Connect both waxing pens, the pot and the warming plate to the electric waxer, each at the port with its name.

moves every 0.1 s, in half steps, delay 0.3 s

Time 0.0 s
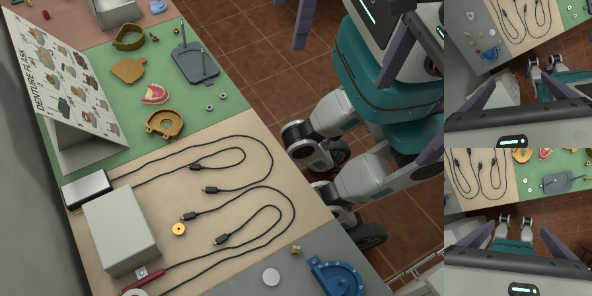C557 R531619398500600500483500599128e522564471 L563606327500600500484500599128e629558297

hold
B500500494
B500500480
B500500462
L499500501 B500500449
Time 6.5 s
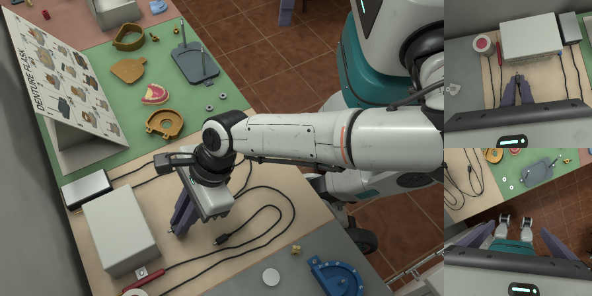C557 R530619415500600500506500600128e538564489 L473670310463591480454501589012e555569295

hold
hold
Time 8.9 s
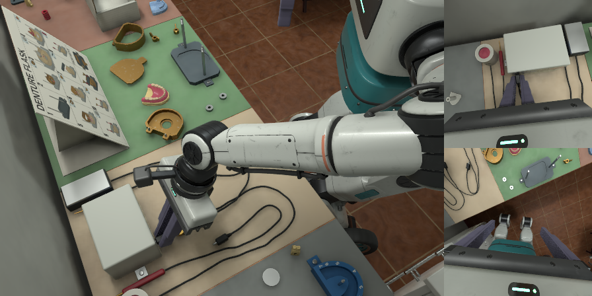C557 R530619415500600500506500600128e537564488 L467670306462590480454500589012e552570295

hold
hold
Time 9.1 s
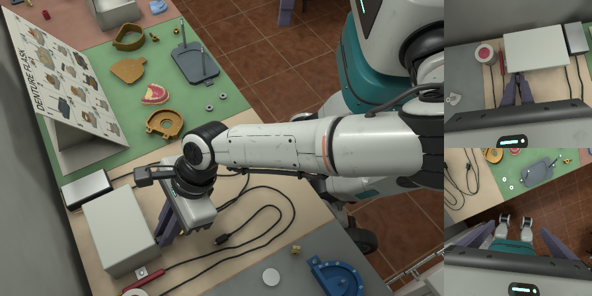C557 R530619415500600500506500600128e537564488 L467670306462590480454500589012e552570295

hold
hold
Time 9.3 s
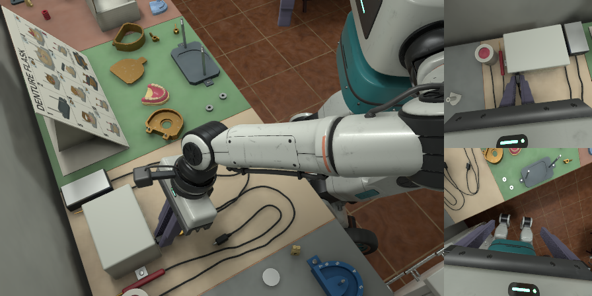C557 R530619415500600500506500600128e537564488 L467670306462591480454500589012e552571295

hold
hold
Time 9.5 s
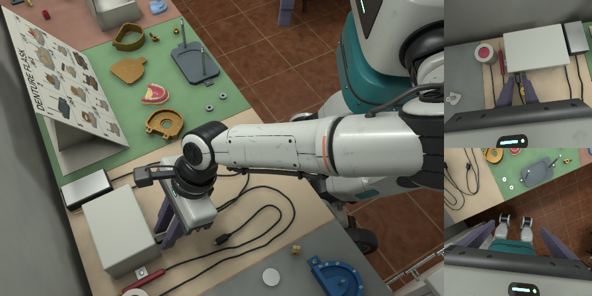C557 R530619415500600500506500600128e538564489 L468670306463591480454500589025e552571295

hold
L505480503
L511464509
L529474525500508500500
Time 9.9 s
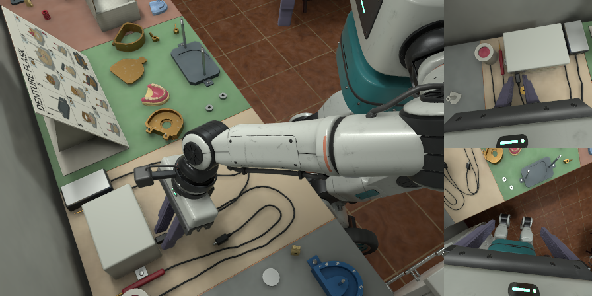C557 R530619415500600500506500600128e537564488 L468670306463591480454500589025e552571295

L546496543500518500500
L554512553500524500500
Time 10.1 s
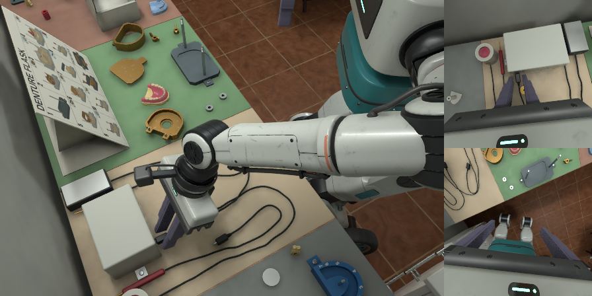C557 R530619415500600500506500600128e537564488 L469666307463591480454500589025e554569295

L553520554500524500500
L542518542500518500500
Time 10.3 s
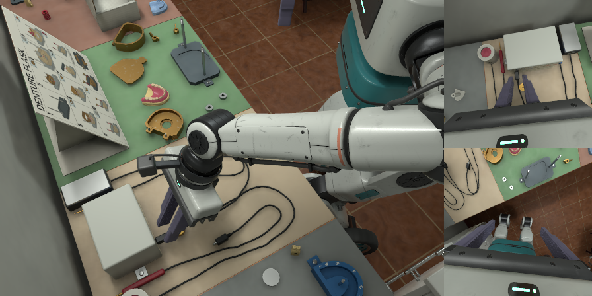C557 R530619415500600500506500600128e537564489 L474665312461591483460500592025e558568293

L526512526501510498500
L513508513501504498500
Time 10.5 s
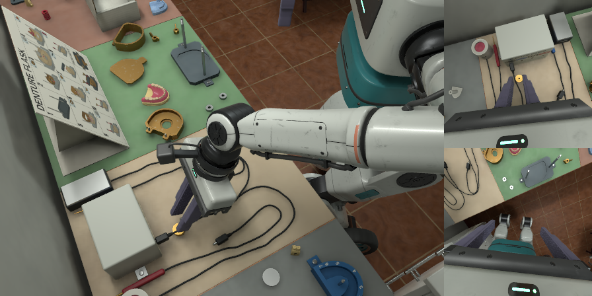C557 R530619415500600500506500600128e537564488 L480668318459590487469500595025e561568292

hold
hold
